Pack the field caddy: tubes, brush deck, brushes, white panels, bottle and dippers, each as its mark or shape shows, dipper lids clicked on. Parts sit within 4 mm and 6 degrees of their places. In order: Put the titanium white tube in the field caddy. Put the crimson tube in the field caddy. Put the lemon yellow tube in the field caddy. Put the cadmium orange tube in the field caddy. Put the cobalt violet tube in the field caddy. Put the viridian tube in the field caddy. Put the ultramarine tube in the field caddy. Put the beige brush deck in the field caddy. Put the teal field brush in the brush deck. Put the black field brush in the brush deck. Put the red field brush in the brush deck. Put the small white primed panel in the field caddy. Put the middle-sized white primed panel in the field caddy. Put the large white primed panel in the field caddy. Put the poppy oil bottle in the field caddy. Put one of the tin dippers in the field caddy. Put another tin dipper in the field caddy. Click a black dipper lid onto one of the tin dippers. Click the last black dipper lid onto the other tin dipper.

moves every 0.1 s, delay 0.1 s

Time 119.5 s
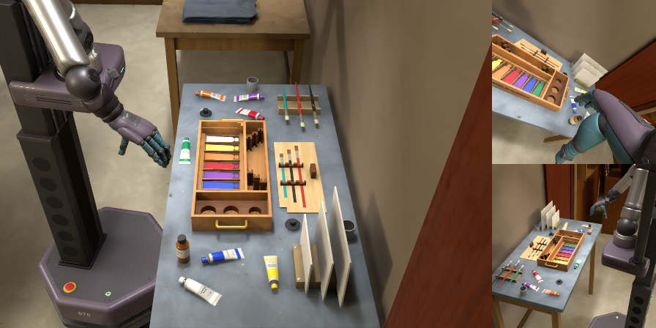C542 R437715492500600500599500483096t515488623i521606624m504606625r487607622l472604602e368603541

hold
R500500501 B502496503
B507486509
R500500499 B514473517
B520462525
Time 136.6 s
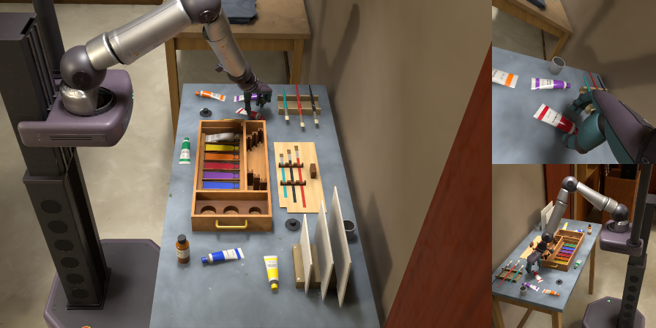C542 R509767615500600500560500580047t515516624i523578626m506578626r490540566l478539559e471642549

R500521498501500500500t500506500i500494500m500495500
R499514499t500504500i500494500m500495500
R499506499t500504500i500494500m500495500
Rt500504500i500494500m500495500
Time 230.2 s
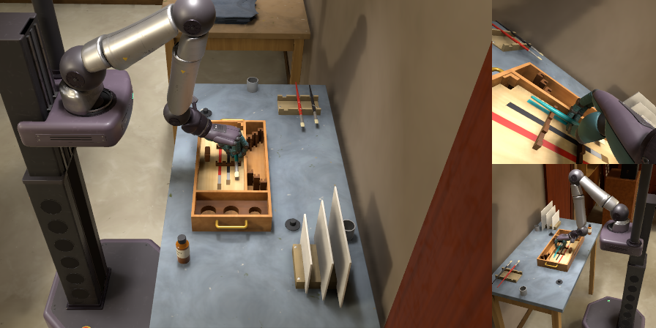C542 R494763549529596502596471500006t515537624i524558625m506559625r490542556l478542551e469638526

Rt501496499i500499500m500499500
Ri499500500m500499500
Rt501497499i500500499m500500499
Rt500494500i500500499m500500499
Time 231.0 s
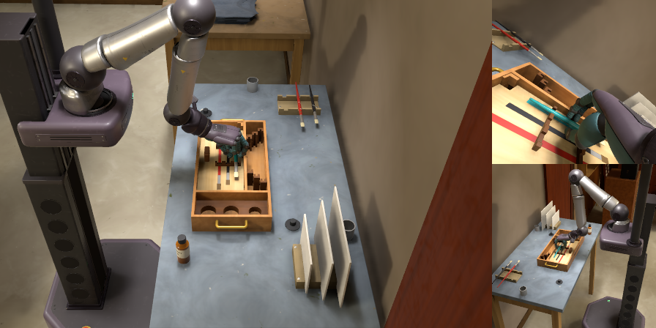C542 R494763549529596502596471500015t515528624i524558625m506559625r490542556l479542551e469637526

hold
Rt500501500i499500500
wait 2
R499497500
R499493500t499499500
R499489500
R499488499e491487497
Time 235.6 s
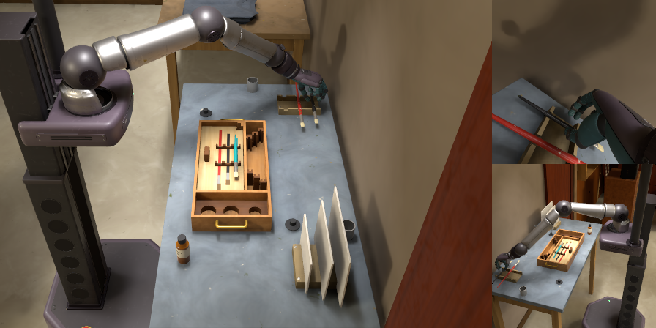C542 R562766630522598500598478502022t515529624i523565625m506566625r490540566l479539560e472669575

R499508499
R499515499
R498517499
R499511499
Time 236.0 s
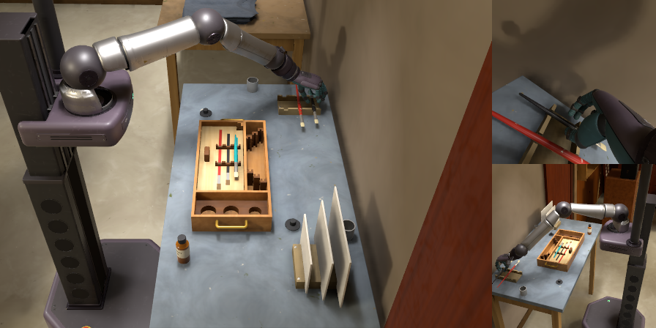C542 R562769630521598500598479502022t515529624i523565625m506566625r490540566l479539560e472671576

R499505499
hold
hold
hold
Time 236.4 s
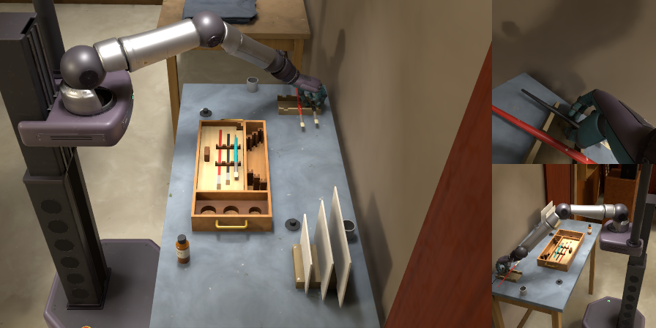C542 R562771630522598500598478502022t515529624i523565625m506566625r490540566l479539560e472674576

Rt500504500i500496500m500495500
hold
Rt500504500i500495500m500495500
Rt500504500i500495500m500495500
Rt500504500i500495500m500495500
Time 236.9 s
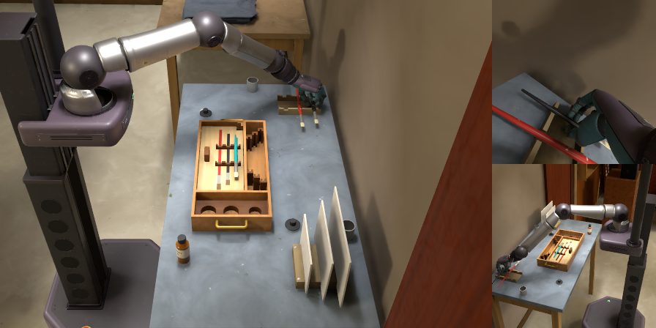C542 R562771630522598500598478502013t515533624i523560625m506560625r490540566l479539560e472674576

Rt500504500i500495500m500495500
Rt500500499i500498500m500499500
Rt500506498i500498499m500497498r500500499l500500499
Rt501511496i499496498m499495497r500500497l501500497
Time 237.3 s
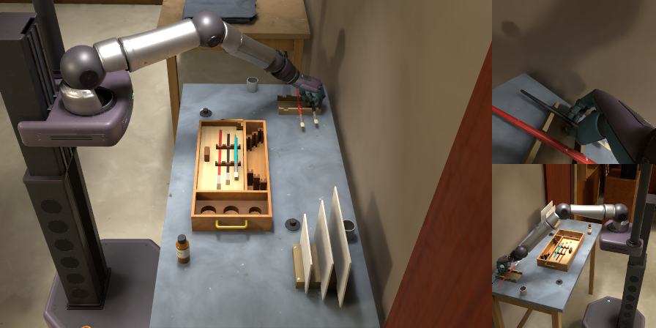C542 R562771630522598500598478502009t515533624i524557626m506557626r490540566l479539560e472674576

Rt502515495i499494497m499494496
Rr500500497l501501497
Rr500500497l501500497
Rt501513496m500494498
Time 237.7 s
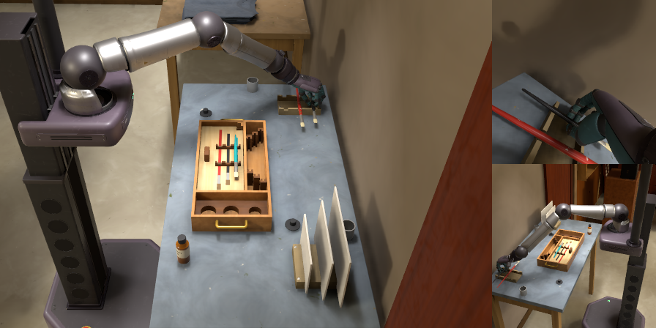C542 R562771630522598500598478502006t515536624i524557625m506557624r490540563l479539556e472674576

Rr500500497l500500498
hold
Rr500501497l500500498
hold
R498490498r500501498l500501498
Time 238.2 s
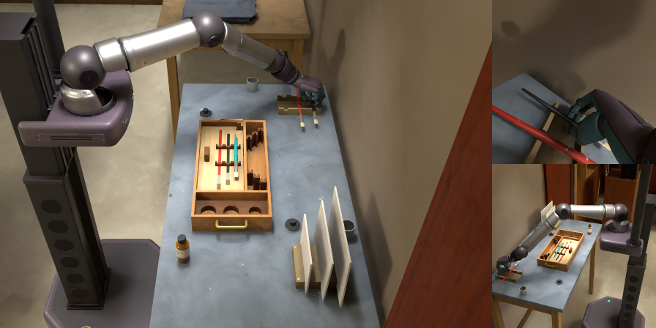C542 R562771630522598500598478502006t515536624i524557625m506557625r490540559l479539554e472674576

R496474496
R488458487
R476449475r499501499l500501499
R464453461500500499500
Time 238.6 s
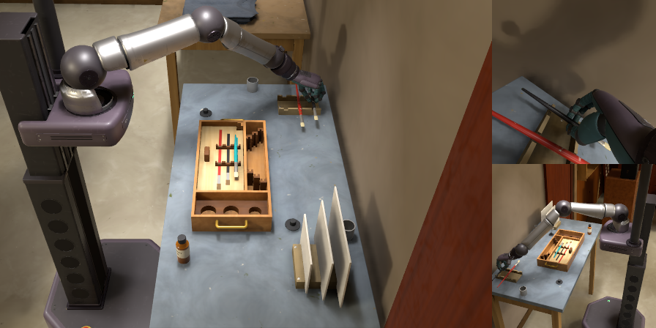C542 R561765629522598500598478501006t515536624i524557625m506557625r490541557l479540552e472667575

R454464449
R447479442500500499500r500502499l500501500
R443490438500500499500e485451469
R442497436
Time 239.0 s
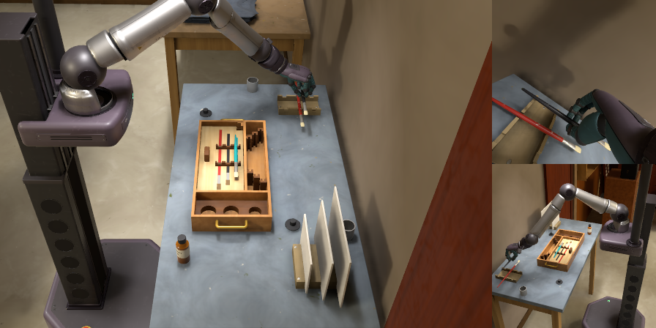C542 R548752614524597500597476502006t515536624i524557625m506557625r490542556l478541551e467643567

R442499436501500499500
R441500437
R441500438501500499500
R441500438500499499500
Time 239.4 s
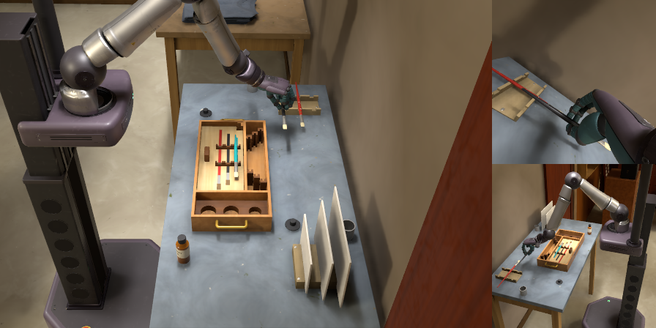C542 R529751593525597501597475501006t515536624i524557625m506557625r490543556l478542551e463631555

R442500438500499499500
R442500439500499499500e495489461
R442500439
R443501439500500499500
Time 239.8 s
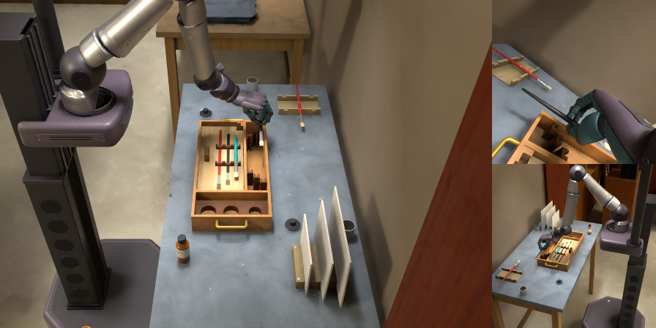C542 R510751573527596501596473502006t515536624i524557625m506557625r490543556l478542551e460625543

R444502439501500499500
R452508449501500499500
R466519465
R480522481
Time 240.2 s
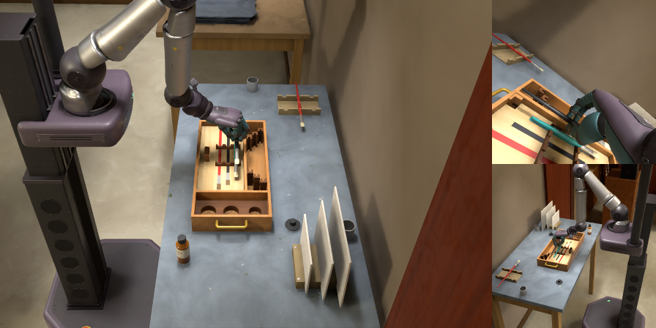C542 R492752553528596501596472502006t515536624i524557625m506557625r490543556l478542551e460625530

R491517492
hold
hold
hold
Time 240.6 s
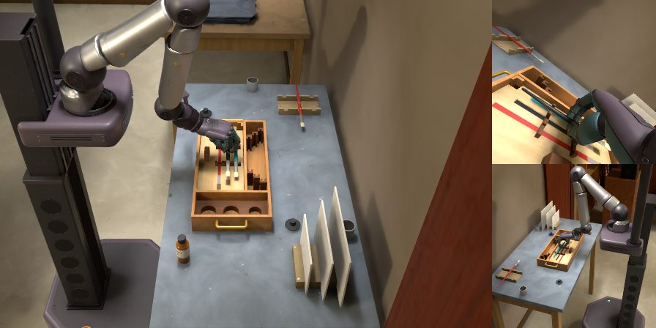C542 R488758548528596502596472502006t515536624i524557625m506557625r490543556l478542551e466632527

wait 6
R500500500
hold
hold
hold
R499508499499500499500
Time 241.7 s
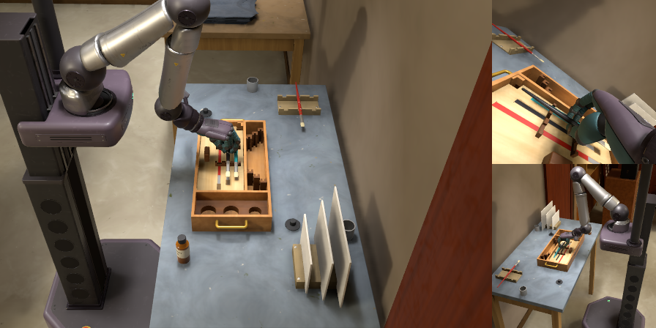C542 R488758549528596502596472502006t515536624i524557625m506557625r490543556l478542551e466633527

R499516499
R499516499
R500510500499500500500
R499503499
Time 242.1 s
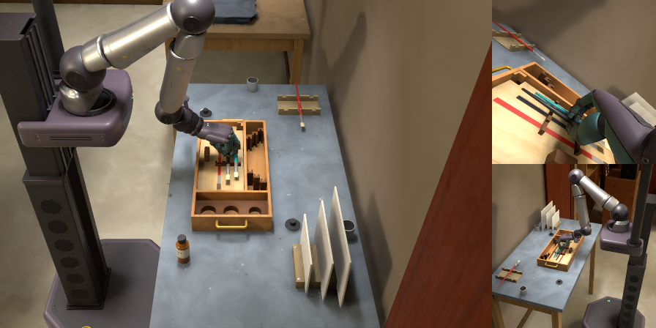C542 R488762548529596501596471502006t515536624i524557625m506557625r490543556l478542551e469638527

hold
hold
hold
Rt500494500i500499500m500499500l501500500
Ri500499500m500499500
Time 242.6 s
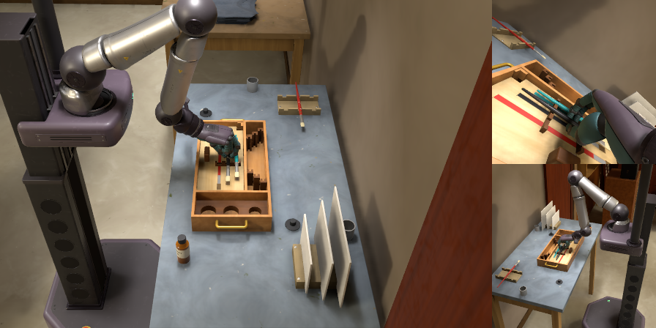C542 R488763548529596500596471502006t515536624i524557625m506557625r490543556l478542551e470639528

Ri499500500m500500499
Rt500494500i500501500m500501500
Rt500496500i500501500m500501500
Rt499498500
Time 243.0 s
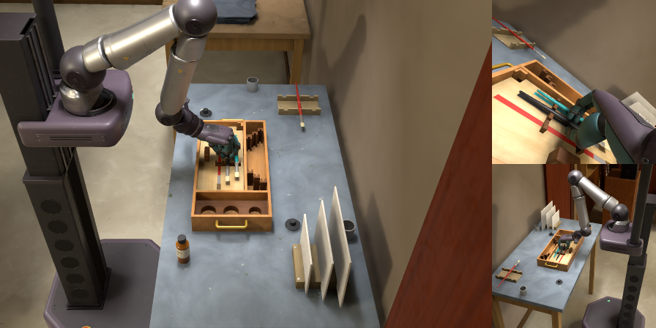C542 R488763548529596500596471502012t515529624i523556625m506557625r490543556l478542551e470639528

hold
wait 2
R499497500
R499493500
R499489500
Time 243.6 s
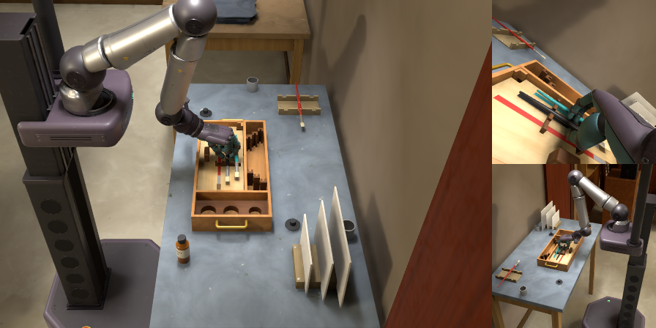C542 R488762548528596500596472502015t514527624i524557625m506557625r490543556l478542551e470638528

R499487500
R499490499
hold
hold
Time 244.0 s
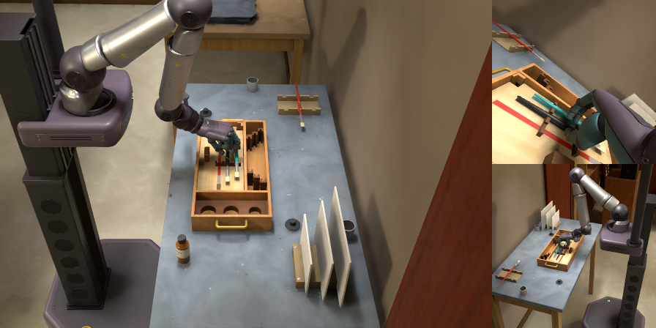C542 R488759548529596500596471502015t514527624i524557625m506557625r490543556l478542551e467634528

hold
Rt500499501
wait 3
R504488505t501500500i500510501m500510501r500497507l501498506
R511478513t501496499i500515500m500515500
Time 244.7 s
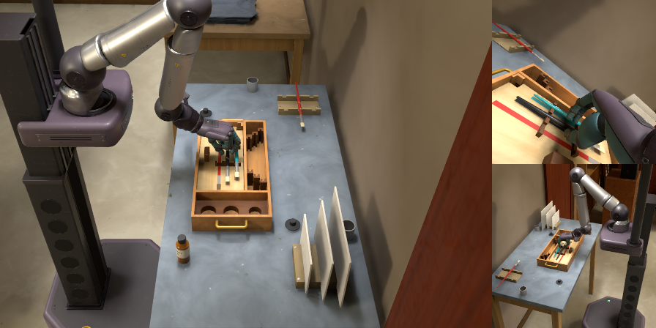C542 R488759548528596500596472502016t514526625i524557625m506557625r490543556l478542551e467634528

R525478528t501496500i500513500l500498505
R538486541500500501500r500500502
R547494551500500502500r500500502l500500502
R551497555r500500502l500500502
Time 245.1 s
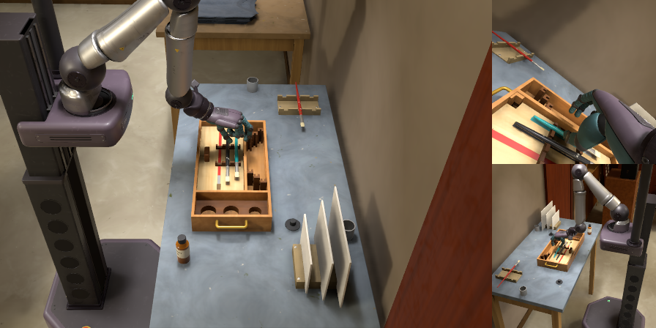C542 R497753558528596500596472502035t515522625i524572625m506572625r490541563l478539557e462626533

R551498557500500502500r500500502
R550498557r500500502e504508531
R551498557501500502500l501500501
R551498556
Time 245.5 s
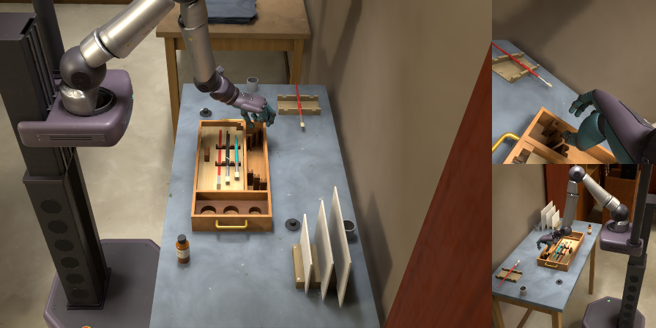C542 R515753577526597500597474502035t515522625i524572625m506572625r490540566l478539559e462627545

R551498556501500501500
R551498556500500501500
R551498556500500501500
R550500555
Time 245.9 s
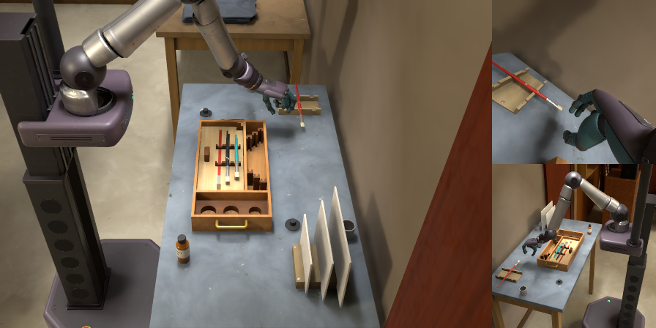C542 R532753596524597500597476502035t515522625i524572625m506572625r490540566l479539560e464632556

R546511550501500501500
R540523543
R527532528
R514533514500500500500
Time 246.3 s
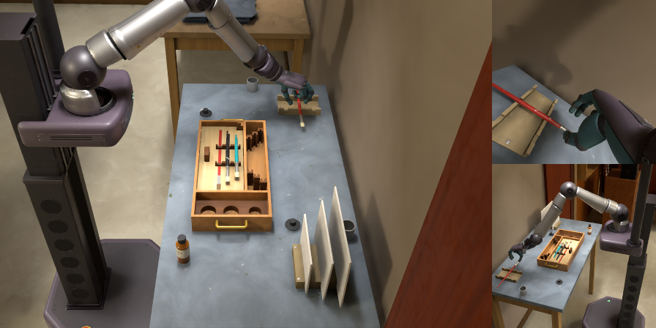C542 R547757612522598500598478502035t515522625i524572625m506572625r490540566l479539560e467643567

R504524504
R500513500
hold
hold
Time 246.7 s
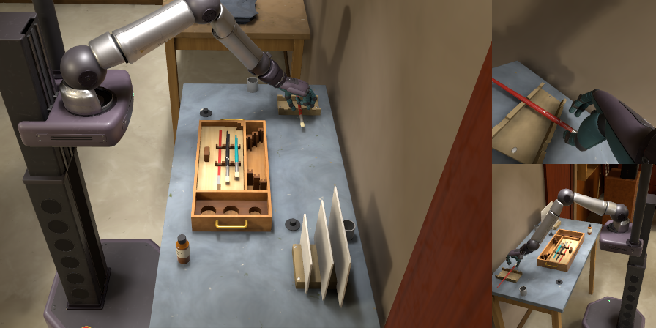C542 R549765615522598500598478502035t515522625i524572625m506572625r490540566l479539560e470653571

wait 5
R499499498
hold
hold
R498508498t500506500i500496500m500496500
R498516498
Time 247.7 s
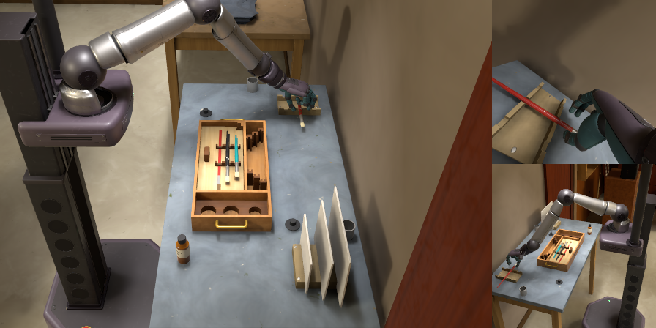C542 R550765615522598500598478502035t515522625i524572625m506572625r490540566l479539560e470653571

R498517498t500506499i500496500m500496500
R499511499i500496500m500496500
R499505499500501500500t500503499i500499500m500499500
Rt500506498i500498499m500498499r500500498l500500498
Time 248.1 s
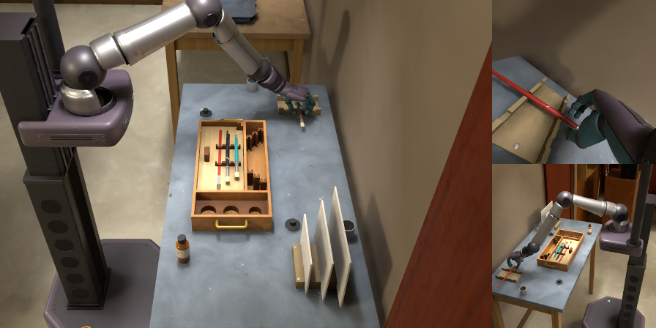C542 R549770614522598500598478502023t515529624i524567625m506567625r490540566l479539560e471657572

Rt500499500i500499500m500499500r500499500l500499500
Rt500504499i500497499m500497499r500500499l500500499
Rt501508498i499495499m500495499r500500497l500500497
Rt500496501i500502500m500501500r500500501l500500501
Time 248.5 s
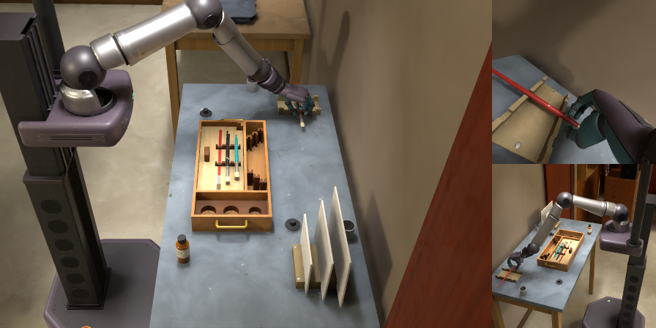C542 R549771614522598500598478501019t515531623i524565625m506565625r490540565l479539559e471658572

Rt500498501i500501501m500500501r500500501l500500501
Rt499498502i501499501m500498501r500500502l500500502
Ri500497501
Rt500503500i500496500m500496500
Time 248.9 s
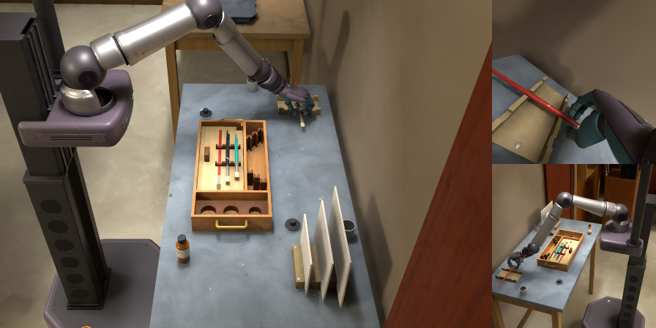C542 R549771614522598500598478501017t515532624i524564625m506564625r490540566l479539559e471658572

Rt500504500i500495500m500496500
Ri500495500m500496500
Rt500503500i500495500m500496500
Rt500498500i500499500m500498500
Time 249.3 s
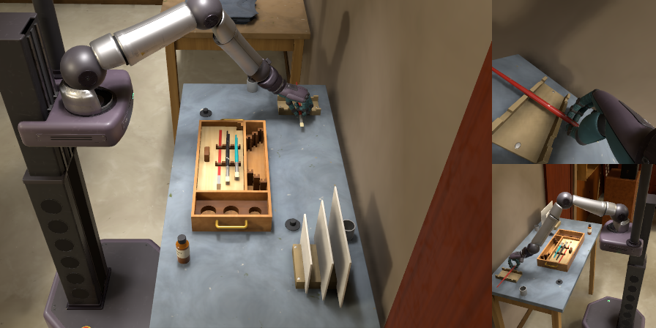C542 R549771614522598500598478501009t515535624i524559626m506559625r490540566l478539559e471658572

Rt500505498i499498499m500499499
Rt501511496i499496498m500497498r500500497l501500498
Rt501516495i499494497m500495497
Rt501514496r500500497l501501497
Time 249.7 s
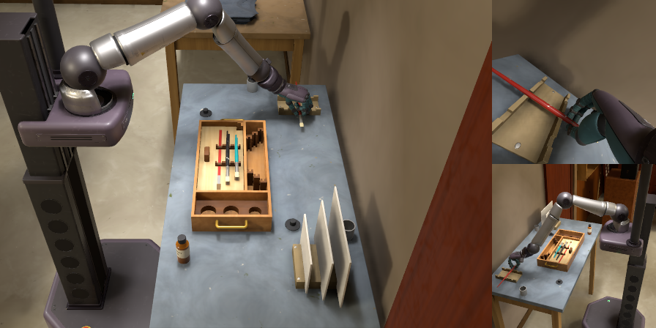C542 R549771614522598500598478501007t515535624i524558625m506557625r490540565l479539559e471658572

Rt501512496i499494498r500500497
Rr500500497l501500498
Rr500500497l500500498
Rr500500497l500500498
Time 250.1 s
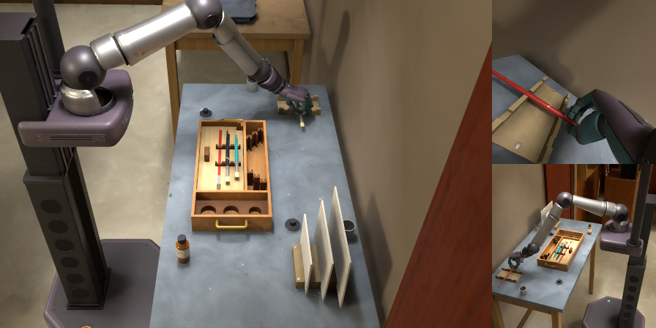C542 R549771614522598500598478501006t515537624i524558625m507558625r490540561l479540556e471658572

hold
Rt502512496r500501498l500501498
R499496498
R497483497
R494468493r499501499l500501498
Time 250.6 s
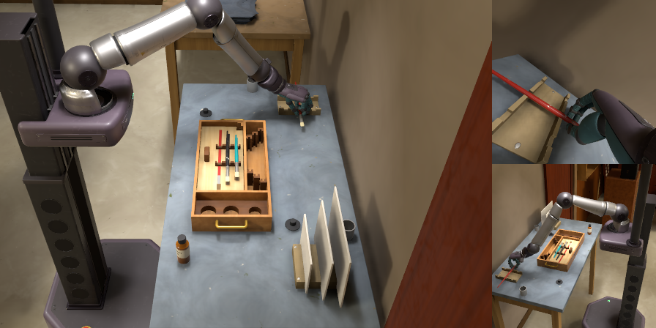C542 R549770614522598500598478501006t515537624i524558625m507557625r490541558l479541552e471657572

R484455482
R474450469501500499500e485445474
R462458455r500501499e484445467
R455471445500500499500e485453463
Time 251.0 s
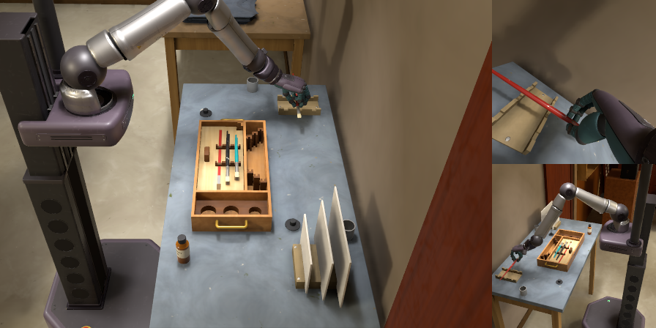C542 R544756608523597500597477501006t515537624i524558625m507557625r490542557l478542551e467645567

R450485440500500499500
R448493439
R447498438501500499500
R446499438
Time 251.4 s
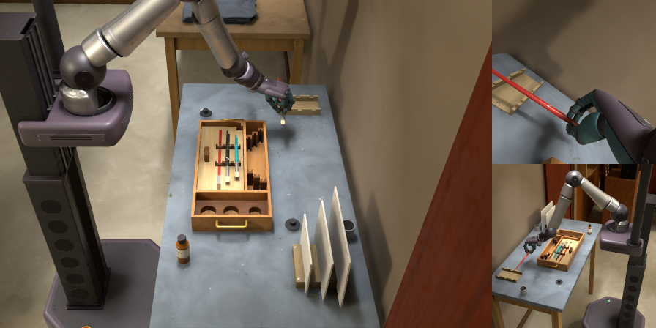C542 R528751589524597501597476501006t515537624i524558625m507557625r490542556l478542551e463630555

R446500438500500499500
R446500438500500498500
R447500438
R447500438e495495456
